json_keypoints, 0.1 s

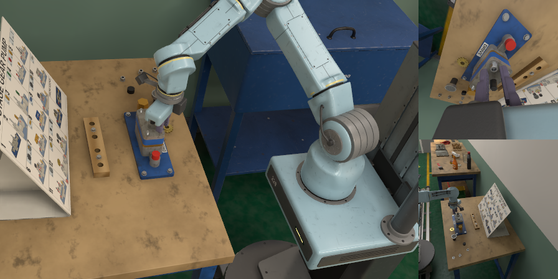R 480 -176 114, 0 -1 -100, 68 73 0, 19. Camera 821 788 1071, -32 -65 -69, -94 28 17
{"arm": {"points": [479.6, -175.3, 233.9, 466.8, -190.4, 114.0, 493.4, -161.9, 113.9]}}

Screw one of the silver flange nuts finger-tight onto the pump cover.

{"arm": {"points": [481.9, -173.8, 225.9, 470.4, -189.9, 106.0, 494.4, -159.2, 105.9]}}
